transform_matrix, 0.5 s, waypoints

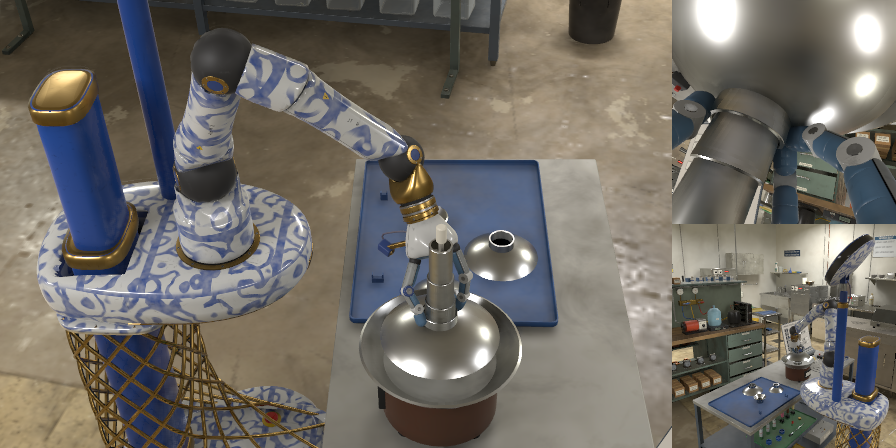R 500 -217 1016, 34 -48 -81, 81 58 -1, 36, tips 0 -62 146, 7 5 145, -6 4 146. Base. Camera 480 -1330 2123, -11 76 -64, 99 9 -6
matrix: -0.474 0.813 0.337 0.500 0.654 0.582 -0.484 -0.217 -0.590 -0.009 -0.808 1.016; gripper: 0.036; thumb: 0.000 -0.062 0.146; index: 0.007 0.005 0.145; middle: -0.006 0.004 0.146
base: 0.000 0.000 0.000

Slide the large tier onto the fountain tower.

matrix: -0.476 0.813 0.336 0.500 0.652 0.583 -0.485 -0.217 -0.590 -0.011 -0.808 1.011; gripper: 0.038; thumb: 0.000 -0.063 0.146; index: 0.008 0.006 0.145; middle: -0.007 0.006 0.146
